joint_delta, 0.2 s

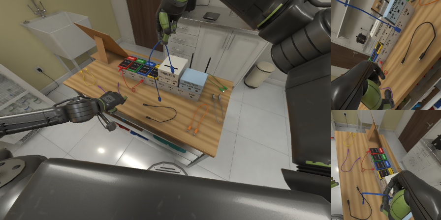R joints 105 8 -74 73 86 -87 47, 507 75 394, -23 8 -97, 90 39 -19, 0, tips 17 36 106, 20 49 108, 7 45 63, -10 43 56, -22 42 51. L joints 56 85 -82 141 20 -52 45, 388 288 132, 28 24 -93, -86 49 -13, 17, tips 17 -25 107, 17 -69 108, 7 -43 74, -10 -40 67, -22 -39 59. Torso joints 467. Base. Head 7 57. Camera 93 11 603, 54 6 -84, 12 -99 0

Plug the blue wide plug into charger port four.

R487500522462536538348501t501506498i502494496m500500500r500500500l501499501 L482442483498413495435499t500500500i500500500m500500500r500499499l500500499 B500500500
